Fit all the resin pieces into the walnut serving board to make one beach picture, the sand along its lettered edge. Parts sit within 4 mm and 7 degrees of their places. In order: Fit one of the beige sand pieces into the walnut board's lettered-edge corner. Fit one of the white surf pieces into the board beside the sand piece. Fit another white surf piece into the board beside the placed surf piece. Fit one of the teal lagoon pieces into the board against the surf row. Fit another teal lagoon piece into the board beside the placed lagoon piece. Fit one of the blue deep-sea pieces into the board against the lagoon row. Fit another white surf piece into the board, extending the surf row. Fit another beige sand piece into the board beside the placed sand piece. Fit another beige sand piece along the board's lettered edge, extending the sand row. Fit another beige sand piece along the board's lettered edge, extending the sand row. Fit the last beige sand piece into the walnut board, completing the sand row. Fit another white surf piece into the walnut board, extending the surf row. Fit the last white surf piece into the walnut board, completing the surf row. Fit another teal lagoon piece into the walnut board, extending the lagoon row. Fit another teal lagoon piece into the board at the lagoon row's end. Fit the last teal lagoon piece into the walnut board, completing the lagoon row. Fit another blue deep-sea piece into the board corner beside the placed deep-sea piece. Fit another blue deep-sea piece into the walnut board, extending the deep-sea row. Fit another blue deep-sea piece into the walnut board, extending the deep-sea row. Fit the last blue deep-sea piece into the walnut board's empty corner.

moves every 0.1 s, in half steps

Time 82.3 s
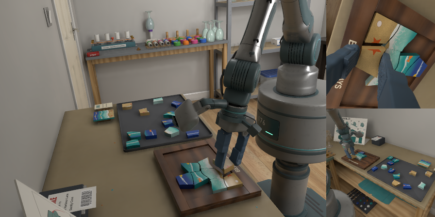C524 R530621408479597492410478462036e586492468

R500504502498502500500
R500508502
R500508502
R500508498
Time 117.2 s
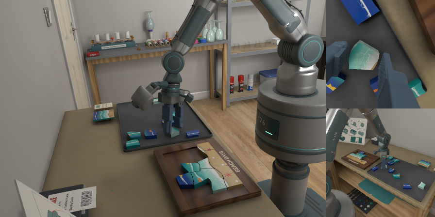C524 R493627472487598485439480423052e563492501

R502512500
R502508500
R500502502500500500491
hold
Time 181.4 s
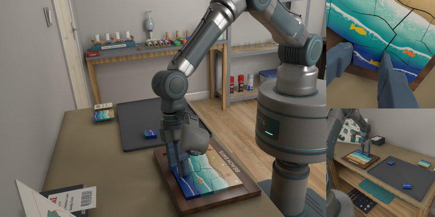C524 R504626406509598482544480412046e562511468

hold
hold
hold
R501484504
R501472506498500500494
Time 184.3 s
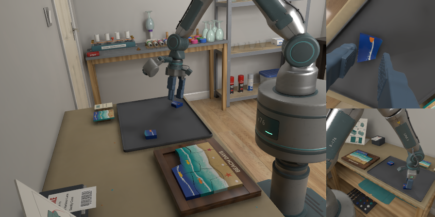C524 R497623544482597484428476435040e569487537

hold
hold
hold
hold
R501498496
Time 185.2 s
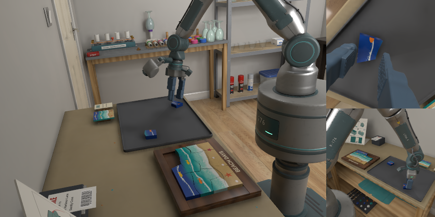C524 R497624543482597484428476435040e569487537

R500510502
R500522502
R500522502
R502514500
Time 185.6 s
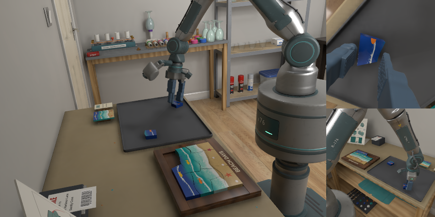C524 R497627544482597484428476435040e566489538

R504506499
R504502499500500500490
R502498500
hold
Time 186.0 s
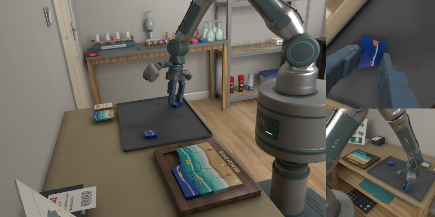C524 R497629544482597484428476435034e565490538

hold
R502494498
R502476500500500500496
R503456495
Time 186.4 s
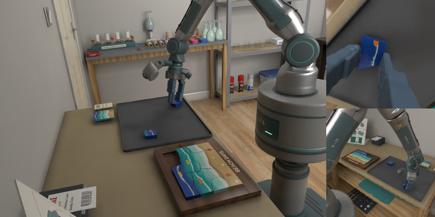C524 R497626544482597484428476435034e566489538

R504452481500492500500
R503462458500480500500
R505476419500464498500
R508486386500448498500
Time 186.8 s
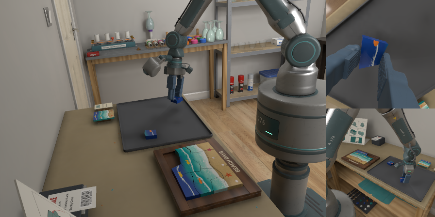C524 R498619532486597481442477422034e570485533

R511494369500438500500
R514496364498434500500
R516498366498434498500
R516498368498432498500
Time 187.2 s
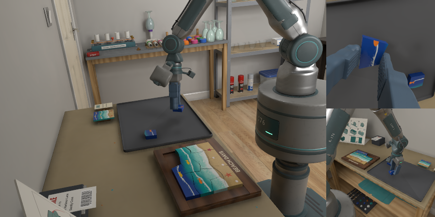C524 R500619504496597478484477404034e569486521

R518498373498432498500
R517496378498432498500
R515498382498434498500
R514498386498434498500
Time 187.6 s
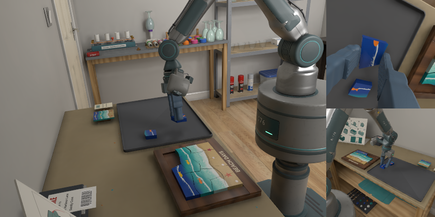C524 R504619478508597478532477408034e566488508

R513498391498432500500
R512498395498432500500
R509498400498434498500
R506498403498434498500
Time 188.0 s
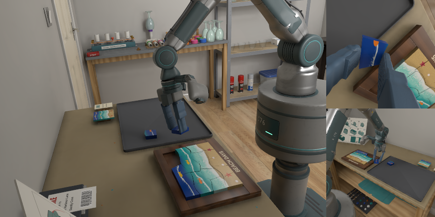C524 R506619456518597484572476435034e563494496

R501498408500434498500
R497498411500434500500
R493498411500434500500
R491496412500434500500
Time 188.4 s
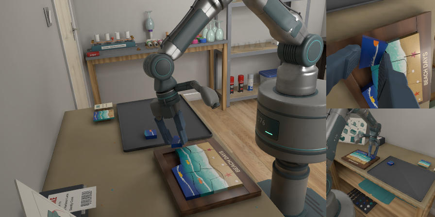C524 R505619436523597495594476477034e560503482

R486498417500438500500
R486502425498444500500
R488506445498458500500
R491506467500472500500
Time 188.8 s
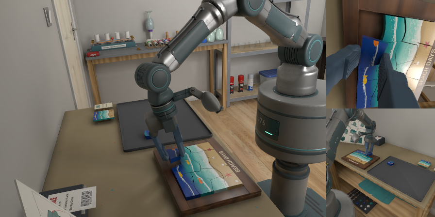C524 R503620422524597503596476513034e558514471

R495504487500486500500
hold
hold
hold
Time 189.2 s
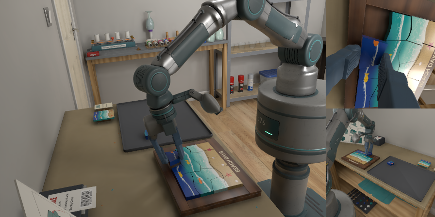C524 R502621421524597504596476517034e557517469

hold
R501496504
R501496506
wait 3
R500500502
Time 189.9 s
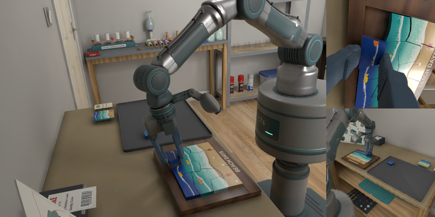C524 R502621421524597504596476517034e557517469

R500504502
R502508502
R502508502
R502508502
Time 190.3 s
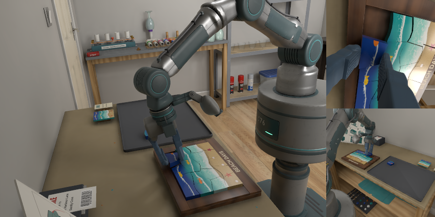C524 R502623421524597504596476517034e556517469

R504508501
R506506501
R504506501500498500500
R502504502
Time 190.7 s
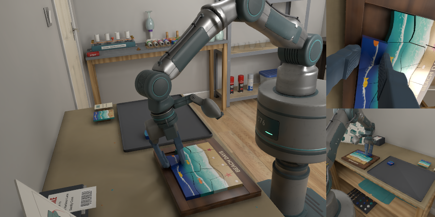C524 R503625421524597504595476517034e556518468

R502504502
R503500503498500500510
hold
hold
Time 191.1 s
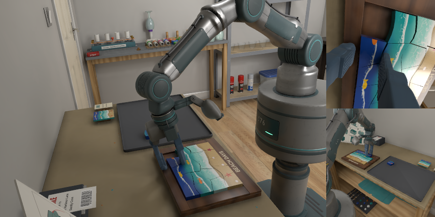C524 R503626421524597504595476518044e556518469

hold
hold
R500498502500500500492
hold
hold
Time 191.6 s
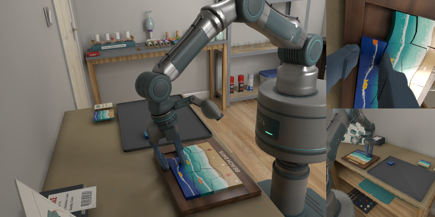C524 R503626421524597504595476518036e556518468

R502496502
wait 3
R500484502
R500470502500504500512
R501468504500516500500
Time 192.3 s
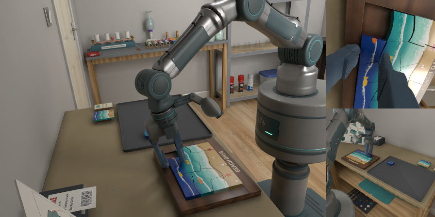C524 R503623421524597504596476517036e557517469

R501476506500532500500
R496486511500562502500
R489492515498590502500
R476496522498608502500
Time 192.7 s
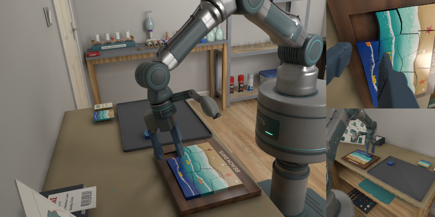C524 R501620422523597494594476475048e557512473

R467498526498614502500
R457498536501618504500
R449498546501618504500
R443496557498616502500
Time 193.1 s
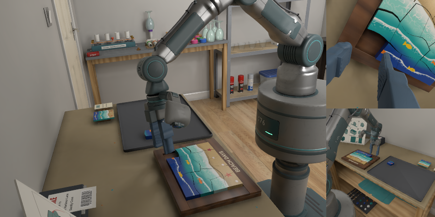C524 R492620429510598480543478413048e557506482

R439498568498616502500
R440496581500618502500
R444498592502618502500
R449496603502618502500
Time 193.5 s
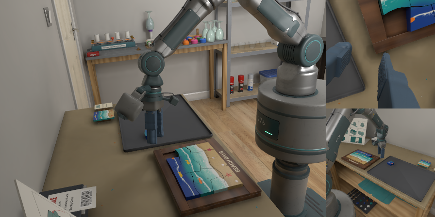C524 R479620446492598480461478410048e557502490

R455498612503616503500
R465502614502612502500
R477506609502602502500
R486512585502576502500
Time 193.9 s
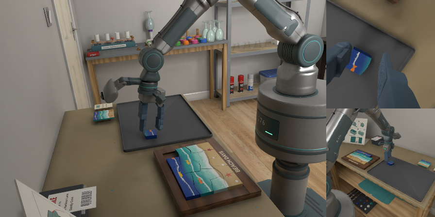C524 R471621469481598492408479467048e556500498

R493516555502548502500
R499510525504524499500
hold
R502498500
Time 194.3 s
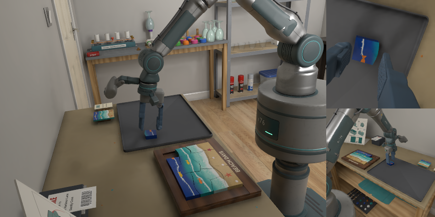C524 R470624476480598497403480489048e555500499

R502498500500498502500
hold
hold
hold
R502498502
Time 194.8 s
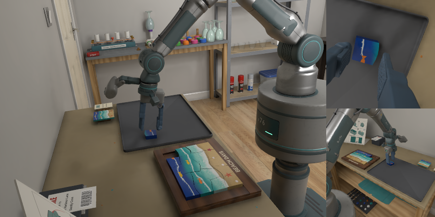C524 R470624476480598498403479488048e555500499

hold
R502498500
hold
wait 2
R504510499
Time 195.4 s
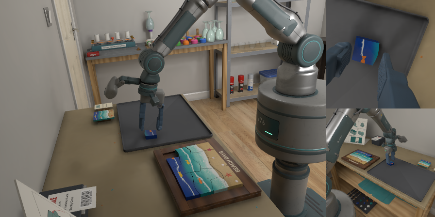C524 R470624476480598498403479488048e555500499

R503524497
R503524497
R502514500500500500500
R502506502
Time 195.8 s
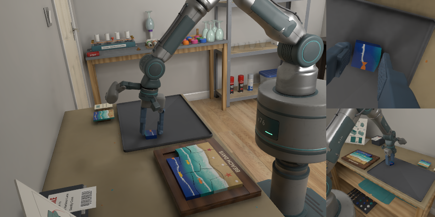C524 R470629475480598498403480488048e554503498

R502502502500500500491
hold
R502498500
hold
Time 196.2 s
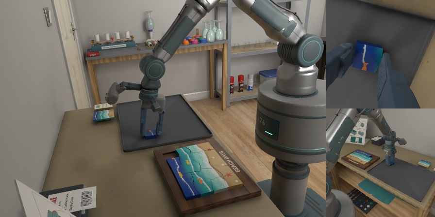C524 R470629475480598498403480488042e553503498

R502494500
R502476502
R502458500500498500495
R504452489500486500500
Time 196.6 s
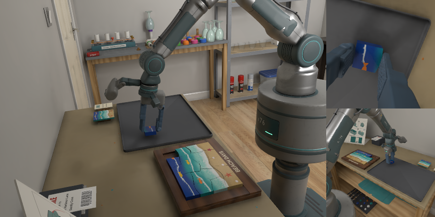C524 R470624475480598497403480486042e555501499

R504460472500470500500
R511474448500444500500
R519486426500418498500
R531494416500402498500
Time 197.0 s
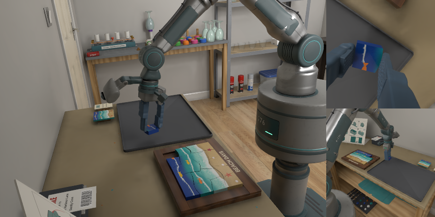C524 R473619463484598489420480443042e557499496

R537498416500396498500
R545498423498394498500
R548498428498394498500
R554498437498394498500
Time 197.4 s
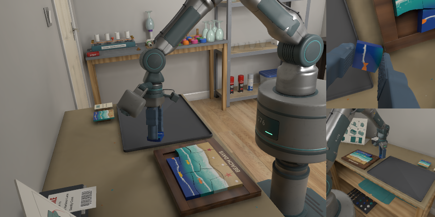C524 R482619447495598481482480404042e558501491

R554498447500392498500
R552498458500392498500
R551498469501394496500
R546498478501394496500
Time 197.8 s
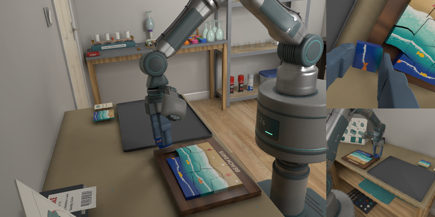C524 R493619438511598484556480419042e558503486

R542498485502394498500
R534496488500394498500
R525496495500394498500
R516500499502398498500
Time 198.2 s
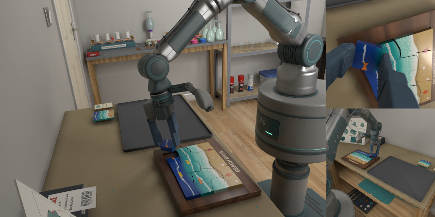C524 R500619436520598496596480482042e558506481

R508502500502408498500
R504504499502430500500
R500506500500456500500
R500504502500480500500
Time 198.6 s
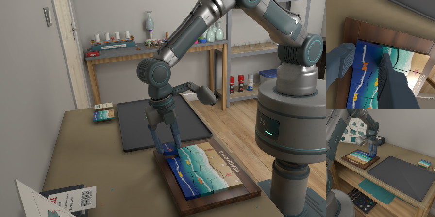C524 R500621436520598505594479526042e558509477

R500500502500494500500
hold
hold
R500498502
R500502502
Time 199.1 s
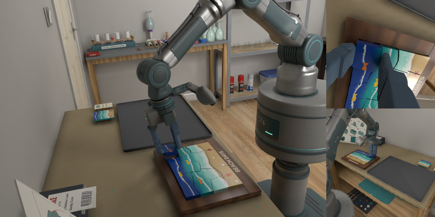C524 R500621436520598506594479527042e558509476

R500506502
R500508502
R502508502
R506506501
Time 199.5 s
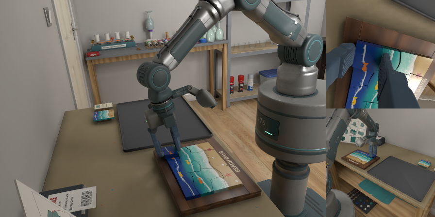C524 R500624436520598506594479527042e557511476

R510504498
R508504498
R504506501
hold
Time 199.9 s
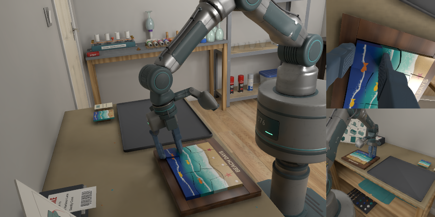C524 R501625435520598506594479527042e557511475

R501502504500500500510
R500498502500500500503
R502498502
hold
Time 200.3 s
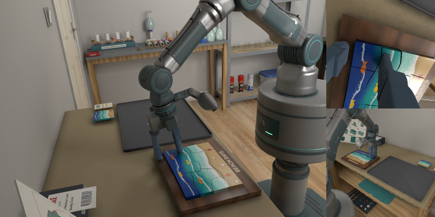C524 R501626435520598506594479527047e557511475

hold
hold
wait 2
R500484502
R501470504498500502525
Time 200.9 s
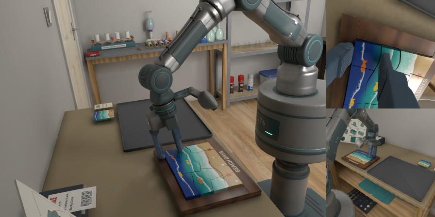C524 R501624435520598506594479527045e557511475

R503464516498502502500
R509462533499506504500
R513446559498510509500
R520428582497514513500
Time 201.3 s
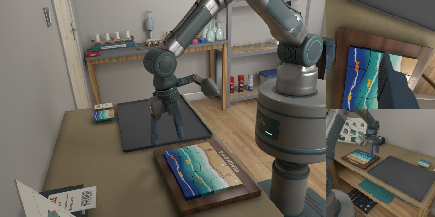C524 R503614444515599503596485522070e562501481

R522424600497516515500
R523434606497516515500
R521450606499516515500
R519464598499516513500
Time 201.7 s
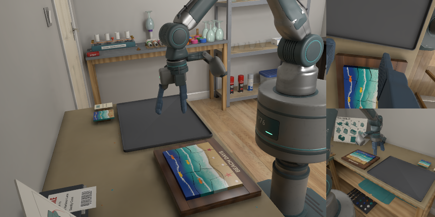C524 R507602465504600500599496510070e576484496

R514478575500512510500
R510490547501506506500
R505496522
hold
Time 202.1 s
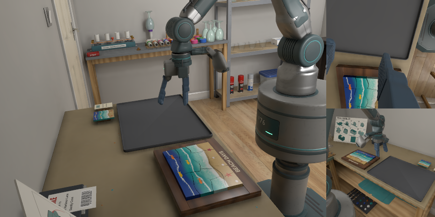C524 R508600474500600499600500506070e581480503

hold
hold
hold
hold
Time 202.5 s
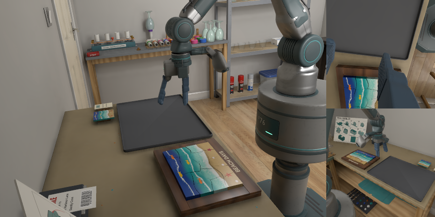C524 R508600474500600500600500506070e581480502

hold
hold
hold
hold
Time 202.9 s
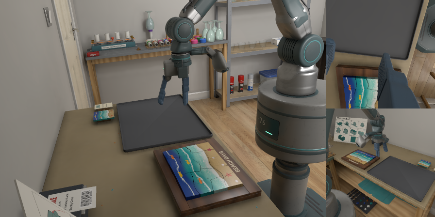C524 R508600474500600500600500506070e581480502

R502498502
done
